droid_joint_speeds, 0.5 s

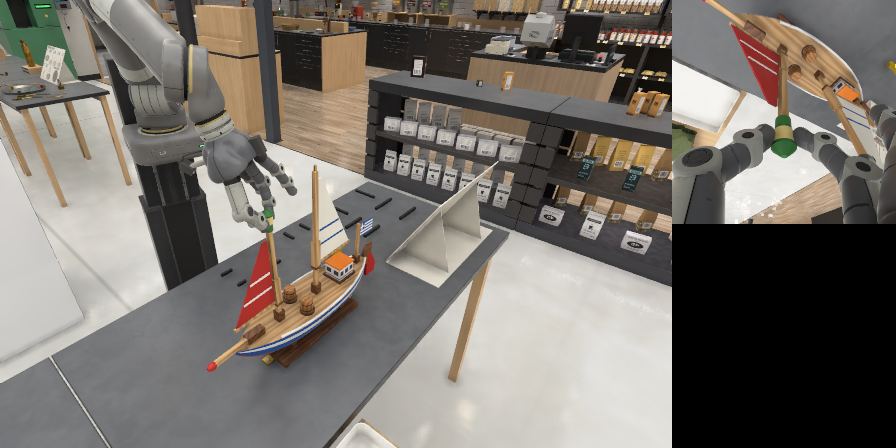R joints 27 41 36 78 -24 66 -152, 742 43 392, 18 31 -93, -74 66 7, 15, tips 0 -21 175, 30 95 176, 0 18 177, -30 94 176. Torso joints 949. Base. Camera 1353 -191 776, -71 46 -53, 54 84 1

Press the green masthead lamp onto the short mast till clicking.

[0.00, 0.03, -0.01, 0.01, 0.00, -0.04, 0.01, 1.00, 0.000, 0.000, 0.000, 0.000, 0.000, 0.000, 0.000, 0.000, 0.000, 0.000, 0.000, 0.000, -0.001, 0.000, 0.000, 0.000]
